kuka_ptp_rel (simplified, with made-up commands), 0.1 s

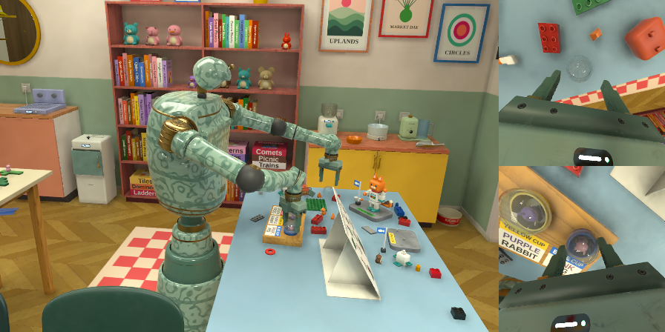R joints 78 15 -98 85 99 -91 46, 457 -38 839, 0 0 -100, 81 -59 0, 59. L joints 69 45 -67 41 102 -93 -89, 553 501 848, 0 1 -100, -93 36 1, 76. Torso joints 348. Base. Camera 683 -1468 1590, -26 91 -33, 96 28 2

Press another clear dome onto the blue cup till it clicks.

R: PTP_REL {A1 -0.01, A2 0.00, A3 0.00, A4 0.04, A5 -0.03, A6 -0.01, A7 0.05}
R: GRIP(76.6)
L: PTP_REL {A1 -0.04, A2 0.06, A3 0.00, A4 0.10, A5 0.01, A6 0.02, A7 0.03}
